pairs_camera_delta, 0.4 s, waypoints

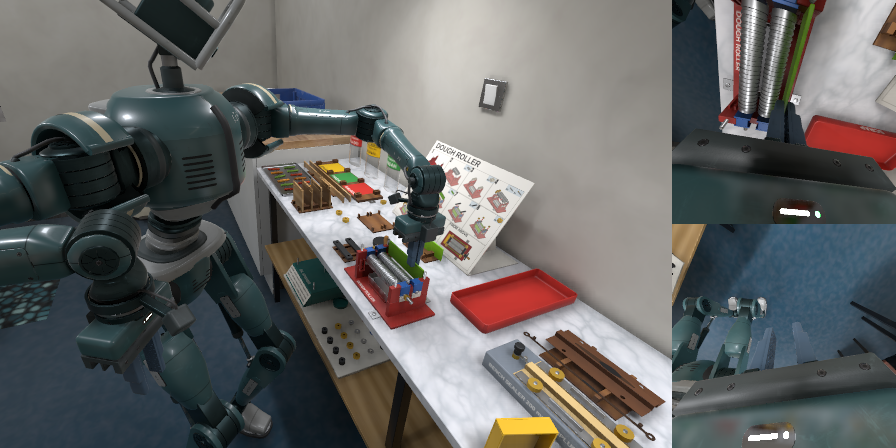R -255 204 488, -4 87 48, -16 47 -87, 25. L 188 88 871, -4 88 47, 91 -17 39, 3. Base. Camera 597, 4 -88 -48

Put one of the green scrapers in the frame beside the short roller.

L: position x=+0 y=+6 z=+3 grip=-3 | base forward=+0 left=+0 turn_left=+0.0
